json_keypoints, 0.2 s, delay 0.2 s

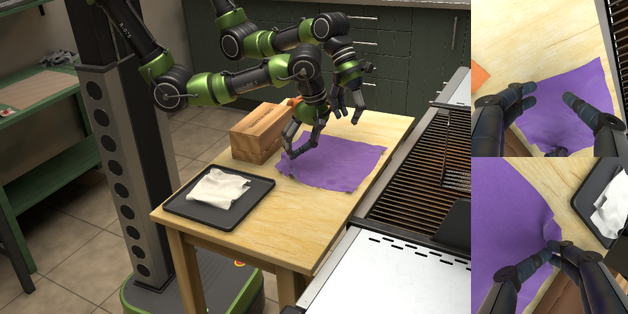R 533 -126 42, -35 -30 -89, -67 -58 46, 0, tips 0 -5 145, 12 5 146, -12 4 146. L 619 43 77, 0 0 -100, 82 -57 0, 36, tips 0 27 146, 12 -26 147, -12 -26 147. Base. Camera 986 -1120 687, -46 73 -51, 87 47 -11
{"right": {"points": [574.8, -90.8, 148.6, 539.3, -120.7, 37.5, 525.8, -132.2, 46.8], "thumb": [0.0, -4.9, 144.6], "index": [11.5, 4.8, 146.1], "middle": [-11.5, 4.4, 146.1]}, "left": {"points": [619.0, 43.1, 196.9, 642.2, 26.9, 77.0, 596.5, 58.5, 76.8], "thumb": [0.0, 26.8, 145.6], "index": [11.5, -25.9, 146.6], "middle": [-11.5, -25.7, 146.7]}, "base": [0.0, 0.0, 0.000]}

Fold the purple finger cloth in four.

{"right": {"points": [562.8, -101.5, 153.0, 555.5, -107.8, 29.4, 510.8, -146.1, 49.6], "thumb": [0.0, -30.0, 145.2], "index": [11.5, 29.3, 146.2], "middle": [-11.5, 29.1, 146.3]}, "left": {"points": [618.9, 42.8, 197.0, 642.1, 26.7, 77.1, 596.6, 58.2, 76.9], "thumb": [0.0, 26.7, 145.5], "index": [11.5, -26.1, 146.5], "middle": [-11.5, -25.8, 146.6]}, "base": [-0.1, -0.1, 0.000]}
